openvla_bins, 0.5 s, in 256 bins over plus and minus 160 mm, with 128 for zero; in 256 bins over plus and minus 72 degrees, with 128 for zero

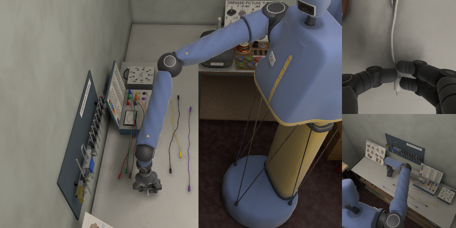R -119 398 1846, 2 64 77, 100 -8 4, 0, tips 0 -14 158, 15 4 160, -15 12 160. Base. Camera 2503, -2 -64 -77

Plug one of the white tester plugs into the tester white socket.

128 128 126 128 128 128 0 128 128 128 128 128 128 128 128 128 128 128 128
